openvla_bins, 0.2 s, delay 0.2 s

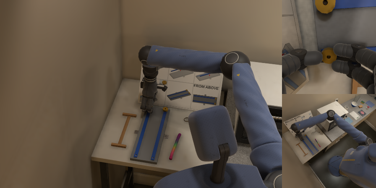R 46 69 2288, 0 77 64, -33 60 -73, 15, tips 0 -22 158, 15 16 161, -15 15 161. Base. Camera 1527, 0 -78 -63

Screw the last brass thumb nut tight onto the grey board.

128 127 128 129 156 153 1 128 128 128 128 128 128 128 128 128 128 128 128
